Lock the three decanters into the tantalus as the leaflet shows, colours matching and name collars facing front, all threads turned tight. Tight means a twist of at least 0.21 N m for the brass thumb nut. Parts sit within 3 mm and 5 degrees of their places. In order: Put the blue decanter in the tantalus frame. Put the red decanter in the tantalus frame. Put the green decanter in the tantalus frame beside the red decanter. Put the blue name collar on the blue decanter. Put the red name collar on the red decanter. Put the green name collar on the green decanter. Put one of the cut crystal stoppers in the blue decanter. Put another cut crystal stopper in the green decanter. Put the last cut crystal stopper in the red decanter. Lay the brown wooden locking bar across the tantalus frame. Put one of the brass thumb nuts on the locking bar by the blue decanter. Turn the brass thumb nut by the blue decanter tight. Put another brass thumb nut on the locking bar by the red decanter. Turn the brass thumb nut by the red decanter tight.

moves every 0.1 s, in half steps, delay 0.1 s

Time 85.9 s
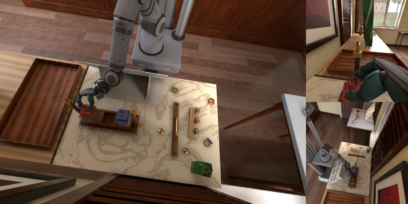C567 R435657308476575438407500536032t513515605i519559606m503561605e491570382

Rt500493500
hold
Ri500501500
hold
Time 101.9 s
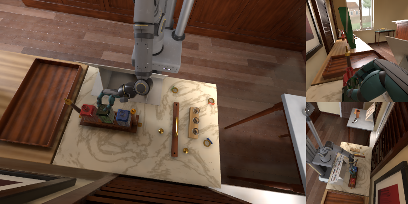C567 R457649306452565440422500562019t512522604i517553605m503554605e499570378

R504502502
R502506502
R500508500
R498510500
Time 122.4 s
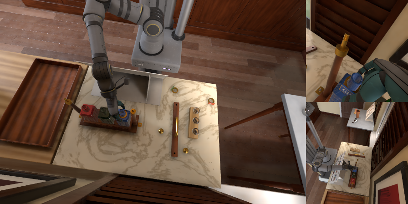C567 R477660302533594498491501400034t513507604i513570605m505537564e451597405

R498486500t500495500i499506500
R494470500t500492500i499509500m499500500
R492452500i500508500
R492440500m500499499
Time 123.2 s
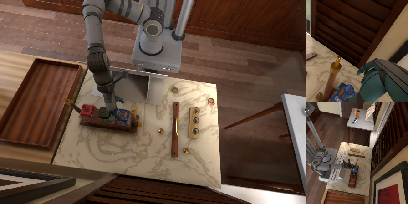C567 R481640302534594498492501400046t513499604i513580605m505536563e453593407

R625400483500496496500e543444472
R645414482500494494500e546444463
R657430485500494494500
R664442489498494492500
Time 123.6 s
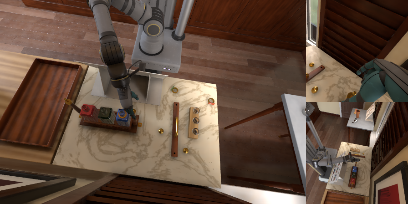C567 R500628299536593499494501400046t513499604i513580606m505536563e460584401

R668458499498494492500
R669470509498494492500e562452467
R670484523500494492500e569450474
R670494533500494492500e573450480
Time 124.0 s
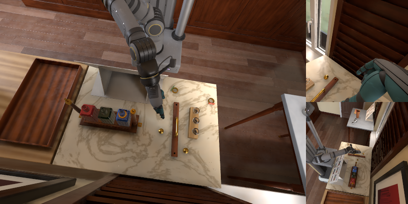C567 R529622300540592499498500400046t513499604i513580606m505536563e469577396

R667506545500494492500e575452486
R665516551500494492500e582454490
R659524559500494492500e588454495
R658530565500492492500e598456501
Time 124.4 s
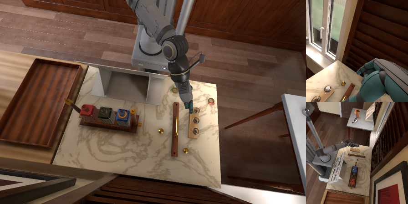C567 R552624307543590500500500400046t513499604i513580606m505536563e482569394

R654538568500492492500e607458508
R648546570500494492500e619462514
R638554569500494492500
R626558565e609482508
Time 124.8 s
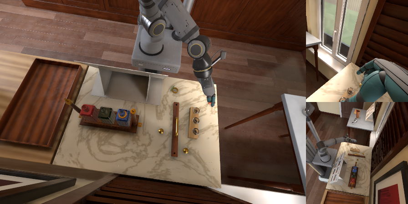C567 R576631318546589502504500400046t513499604i513580606m505536563e499563395

R612566564500496494500e588494491
R599578561500496494500e573506472
R587598561e561518451
R571622560500496496500e550534421
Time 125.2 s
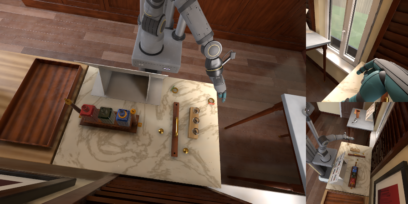C567 R593643327548588503506500400046t513499604i513580605m505536563e512563391

R555642557500496496500e540554392
R537656554e533576370
R527656549
R518648545
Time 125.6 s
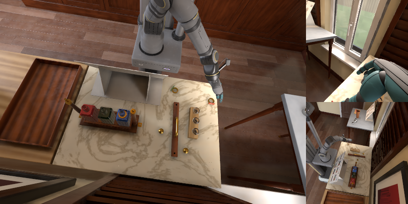C567 R600666335549587504507500400046t513499604i513580605m505536563e517573374

R514628537
R513600525
R513570513
R508540506
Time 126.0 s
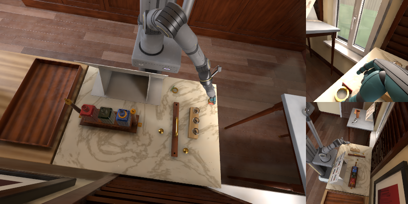C567 R603685340550587504508500400046t513499604i513580605m505536563e523586361

hold
hold
hold
hold
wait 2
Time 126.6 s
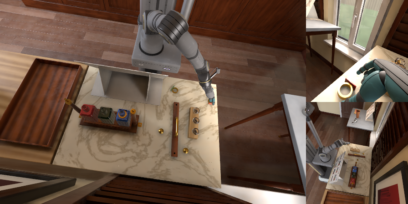C567 R603686340550587504508500400046t513499604i513580605m505536563e524588360

R498496498
hold
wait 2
R506520498500498498500t500501500i500499500
R516542495500496498500t500505500i500496500
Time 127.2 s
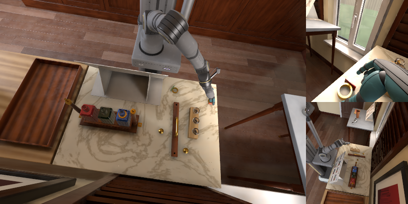C567 R603686340550587504508500400046t513499604i513579606m505536563e524588360

R522556495i500496500
R520554497t500505500i500496500
R512536499500498500500t500504500i500496500
Rt500504500i500496500
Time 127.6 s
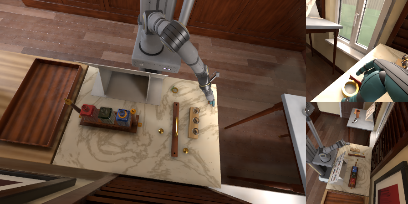C567 R607695340550586505509500400038t513505604i513574606m505536563e528596356

Ri500496500
Rt500503500i500496500
Rt500503500i500496500
Rt500504500i499495500
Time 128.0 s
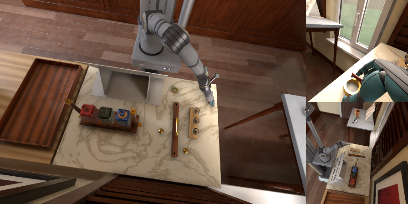C567 R607696340550586505510500400031t512509604i513569605m505536563e528597356

Rt500504500i499495500
Rt500504500i500495500
Rt500504500i500495500
Rt500504500i500494500
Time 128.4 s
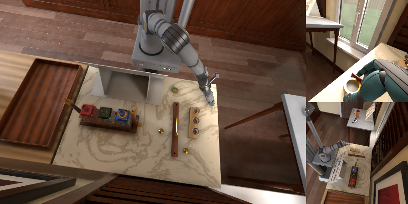C567 R607696340550586505510500400024t512513605i512564606m505536563e528597356

Rt500499500i500499500
Rt501505500i501494499m501500499
R500492500t501511498i502488497m501500497
R500484500t501516497i502485496e492492502
R500474500i501486497m500500497
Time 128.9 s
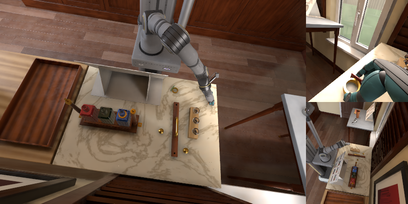C567 R607695340550586505510500400023t513514605i513562605m506536561e528596356

R498468500t501516497i501485497m500500497
R496472498
Rm500500497
R498492500
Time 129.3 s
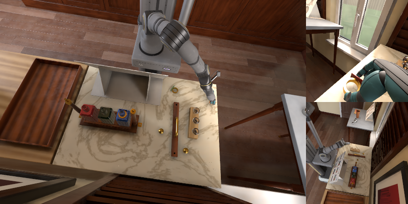C567 R607691340550586505510500400022t513514604i512562605m506536557e526593357

hold
Rm500500498
hold
R498494500
R498472500500506500500m500501498
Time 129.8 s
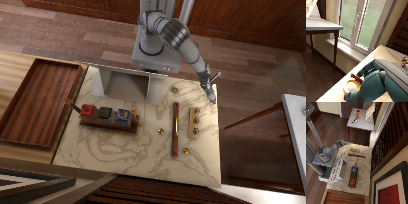C567 R607691340550586505510500400022t513514604i512562605m506536554e526593357

R498442500500516500500
R498402500500528500500
R496368502500538500500e492412569
R492344502500548500500e485406583
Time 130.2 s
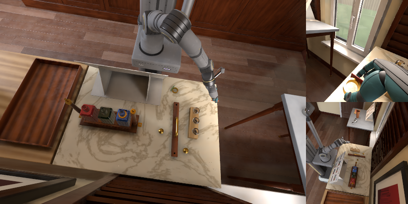C567 R607679339550586499498500400022t513514604i512562605m506537553e526584364

R484334503500554500500e479410589
R468332500500560500500
R446340497502564500500
R413360493502568500500
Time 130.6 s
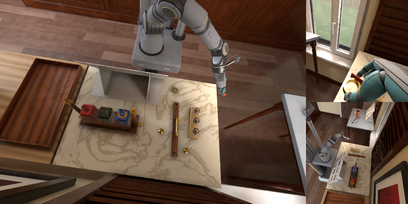C567 R603653339548586484468500405022t513514604i512562605m506537553e522570378

R385384486502572502500
R361416482502576502500
R344440476500578502500
R336464473500580502500
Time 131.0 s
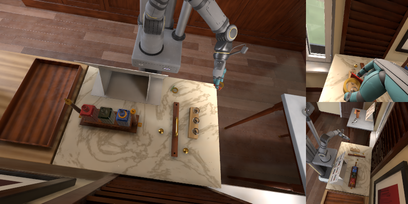C567 R581637335537586465431500428022t513514604i512562605m506537553e516562396

R330478471500582502500
R328488469502584500500
R328494469502586500500
R328496469502586500500
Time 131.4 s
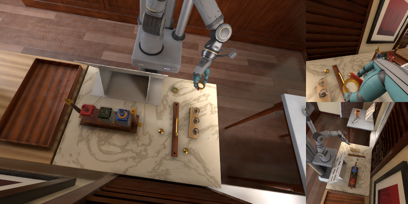C567 R555635330519587454407501464022t513514604i512562605m506537553e518560410

R328498469500586502500
R328498467500588502500
R328500467500588502500
R326500465500588500500
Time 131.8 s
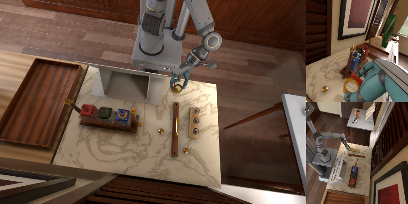C567 R528635325496587451400501509022t513514604i512562605m506537553e515560406

R328500465500586500500
R328500465500584500500e442518421
R328500465502582502500
R328500465502580500500
